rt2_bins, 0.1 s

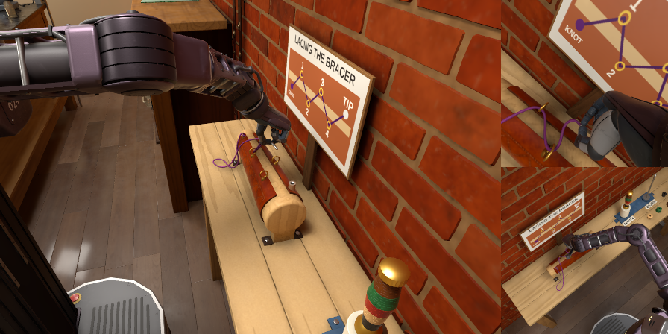R 626 -51 148, -1 0 -100, 100 3 -1, 0, tips 14 31 90, 16 43 92, 6 37 55, -8 34 49, -18 34 44. Base. Camera 399 -661 568, 22 77 -60, 96 -27 1

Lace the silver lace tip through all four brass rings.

0 129 128 121 128 128 125 254 128 128 128 128 128 128 128 128 128 128 128 128 128 128 128 128 128 128
